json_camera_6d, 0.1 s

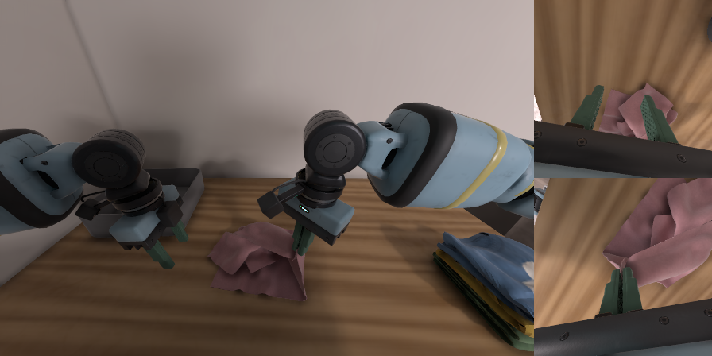R 64 129 339, -9 85 52, -69 -43 58, 3. L -189 144 365, 14 84 53, 7 -54 84, 51. Base. Head 0 30. Camera 1180, 0 -87 -50
{"right": {"position": [0.064, 0.129, 0.339], "rotation": [-0.716, 0.312, -0.625, -0.693, -0.428, 0.580], "gripper": 0.003}, "left": {"position": [-0.189, 0.144, 0.365], "rotation": [-0.988, 0.077, 0.135, 0.072, -0.544, 0.836], "gripper": 0.051}, "base": [0.000, 0.000, 0.000], "head": [0.000, 0.523]}

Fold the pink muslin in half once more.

{"right": {"position": [0.088, 0.128, 0.339], "rotation": [-0.801, 0.250, -0.544, -0.592, -0.469, 0.655], "gripper": 0.002}, "left": {"position": [-0.175, 0.152, 0.367], "rotation": [-0.990, 0.077, 0.122, 0.061, -0.539, 0.840], "gripper": 0.051}, "base": [0.000, 0.000, 0.000], "head": [0.000, 0.523]}
